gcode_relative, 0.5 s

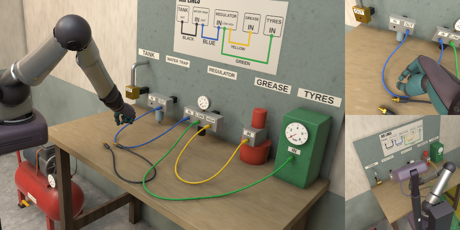R 490 -11 105, 1 41 -91, 100 -2 0, 0, tips 15 38 124, 16 56 125, 7 44 74, -10 40 66, -22 39 59. Base. Camera -236 -1184 684, 61 70 -36, 77 -64 6

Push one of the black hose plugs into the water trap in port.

G91 G1 X-11.1 Y-22.5 Z-50.7 A0.3 B-0.2 C11.5 S0.0
